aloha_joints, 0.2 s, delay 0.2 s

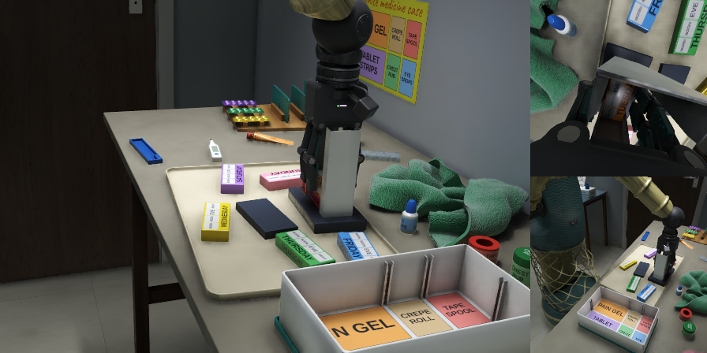R joints 134 -6 26 87 -19 -49 118, 787 64 71, 0 0 -100, -99 -12 0, 51. Torso joints 489. Camera 555 -831 419, 14 92 -36, 99 -13 5
[2.334, -0.108, 0.453, 1.527, -0.334, -0.863, 2.067, 0.45, 0.489]

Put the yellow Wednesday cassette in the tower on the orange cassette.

[2.385, -0.086, 0.479, 1.513, -0.330, -0.934, 2.064, 0.45, 0.490]
